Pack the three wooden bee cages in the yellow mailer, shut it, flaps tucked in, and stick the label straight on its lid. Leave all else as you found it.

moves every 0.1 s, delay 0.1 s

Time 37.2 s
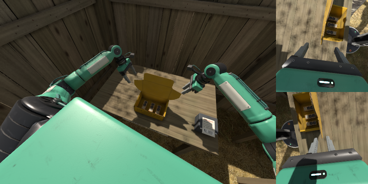C554 R570638349465593514537500593030e622601255 L487640383547586481462500407092e395612329

hold
hold
hold
R496505500 L503505498500500501460
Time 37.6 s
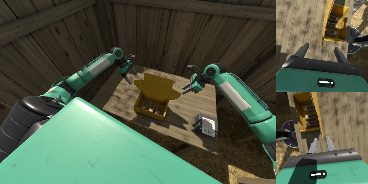C554 R570638349465593514537500593030e623601255 L488643383547586482463501407092e396613329

R492511501 L506511497500499501460
R491516502499500500500 L509515495500499500460
R492518502 L509516494500500500460
R493517501 L508514495500500500478
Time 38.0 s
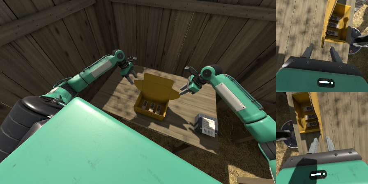C554 R567643350465593513537501593030e619604257 L491649382546587482463500407052e398616328

R495514500 L507511496
R498507499 L504505497
L501500498501500500500
L500499499
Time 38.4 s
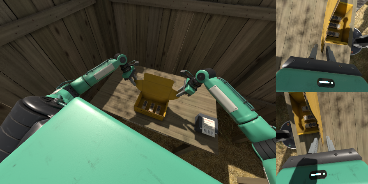C554 R565648351465593513537501593030e618606257 L493653381546587482463500407030e399617328

hold
hold
hold
R500499499500500500470 L501498499500500500470
hold
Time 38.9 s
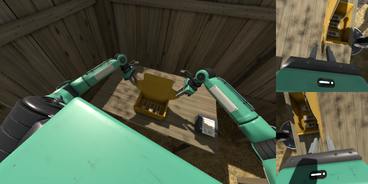C554 R565648351465593513537501593030e618606257 L493653381546587482463500407030e399617328

hold
L500499498
hold
hold
hold
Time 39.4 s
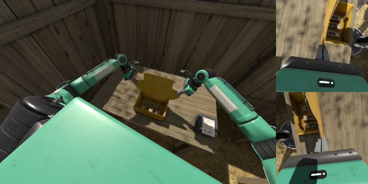C554 R565648351465593513537501593002e618605257 L493653381546587482463500407002e399617328

hold
R499499496501506500500 L499499496500494500500
R498498494501513500500 L499498493500487500500
R496498492501519500500 L498498489500481500500
R495498491501523500500 L498498486500477500500
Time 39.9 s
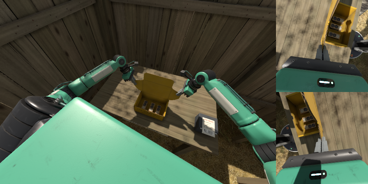C554 R564648349468593518550500587002e619607255 L493652379549587489476501403002e397618325

R494499490500525500500 L500499485499475500500e489508481
R493500491500526500500 L501499486499475500500e493510482
R492500492501526500500 L503499486500475500500e495511483
R491500493501526500500 L504500485500475499500e498513483
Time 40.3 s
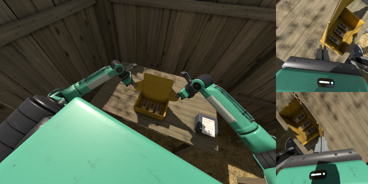C554 R561648346479593531582500557002e619612249 L493652373549586511519501402002e389621315

R490500493502525500500 L505500485501475499500e503516482
R489500493502525500500 L506500485501475499500e509520481
R489500494502525500500 L507501485501476498500
R489501495503525500500 L508502486502476498500
